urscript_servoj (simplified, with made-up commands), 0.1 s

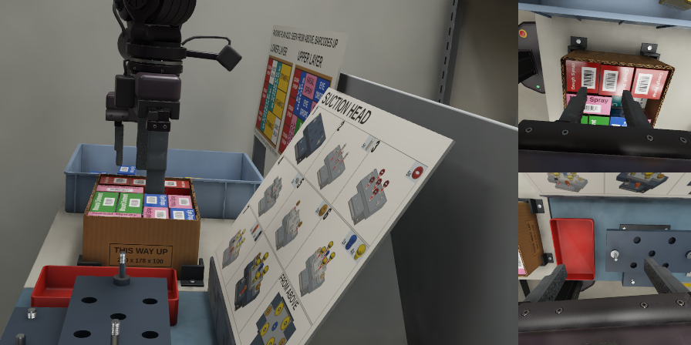R joints 110 73 -118 114 -80 2 129, 408 -348 221, 0 0 -100, 0 -100 0, 110. L joints 95 25 -116 103 -65 -2 70, 434 87 141, 1 0 -100, 99 -11 1, 49. Torso joints 828. Base. Camera 312 -1156 409, 27 94 -22, 96 -26 9
right: servoj([1.9232, 1.2715, -2.0600, 1.9829, -1.3899, 0.0322, 2.2600])
right: rq_move(0)
left: servoj([1.6607, 0.4365, -2.0320, 1.7937, -1.1373, -0.0282, 1.2282])
left: rq_move(143)
set_torso([0.828])
set_base([0.000, 0.000, 0.0000])

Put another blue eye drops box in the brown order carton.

right: servoj([1.9226, 1.2729, -2.0605, 1.9823, -1.3896, 0.0313, 2.2586])
left: servoj([1.6811, 0.6001, -2.0661, 1.8935, -1.1305, -0.0615, 1.1521])
left: rq_move(139)
